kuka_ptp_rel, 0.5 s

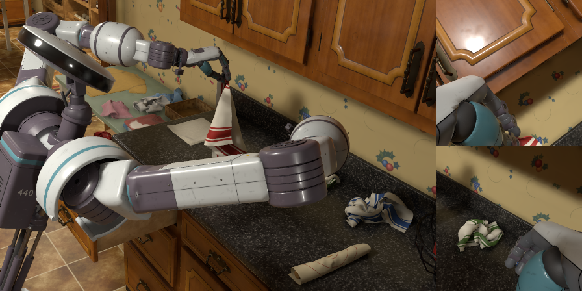R joints -24 125 40 106 98 -33 37, 761 -268 1133, -1 22 -98, 98 21 4, 58, tips 21 19 154, 30 97 155, 6 97 155. L joints -31 117 66 126 32 -49 82, 749 191 1306, 63 -13 -77, -75 16 -64, 0, tips 24 -50 154, 33 -66 155, 7 -59 153. Torso joints 476. Base. Camera -345 -1147 1957, 56 68 -47, 79 -60 6

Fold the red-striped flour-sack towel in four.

R: PTP_REL {A1 -4.48, A2 -1.79, A3 2.64, A4 2.67, A5 5.48, A6 8.77, A7 5.64}
R: GRIP(51.7)
R: SET_thumb({thumb_x 0.1, thumb_y 4.3, thumb_z -0.1})
R: SET_index({index_x 0.0, index_y -1.6, index_z 0.0})
R: SET_middle({middle_x 0.0, middle_y -2.3, middle_z 0.0})
